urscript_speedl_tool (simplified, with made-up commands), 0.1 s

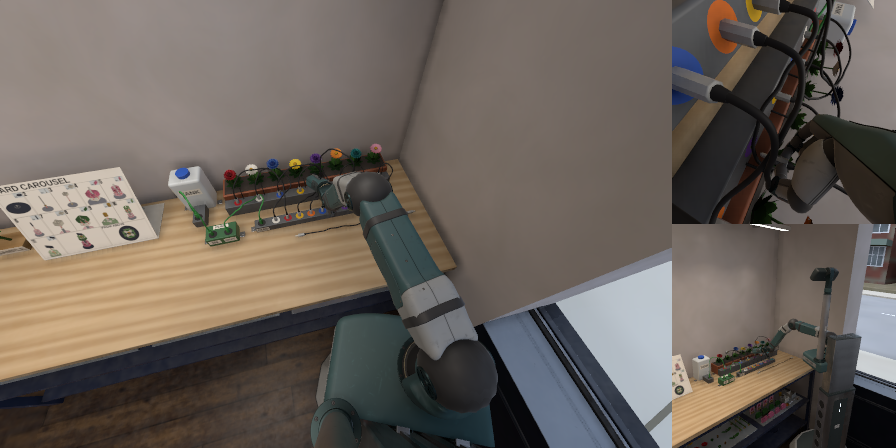R -63 786 746, 28 46 84, -94 -5 34, 2, tips 18 34 106, 19 56 108, 7 45 63. Base. Head 10 57. Camera 893, 0 84 54, 100 0 0

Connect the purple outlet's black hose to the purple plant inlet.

speedl(in_tool([0.024, -0.028, 0.022, 0.00, 0.00, 0.00]), a=5)
rq_move(255)
set_thumb([0.000, 0.000, 0.000])
set_index([0.000, 0.000, 0.000])
set_middle([0.000, 0.000, 0.000])
set_base([0.000, 0.000, 0.00])
set_head([0.00, 0.00])
